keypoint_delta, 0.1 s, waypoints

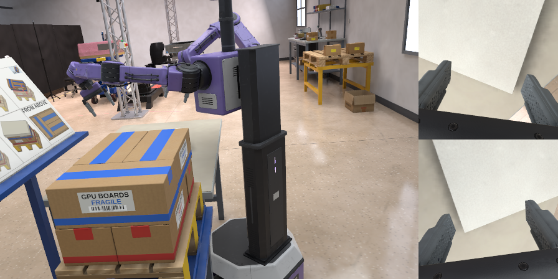R -204 317 1658, -37 92 -10, -89 -39 -24, 94. L -551 318 1562, 38 92 10, -89 39 -24, 94. Base. Camera 565, -3 32 95, 100 9 0

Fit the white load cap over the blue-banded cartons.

R501595501499500500501499494 L501594499498500500497501505
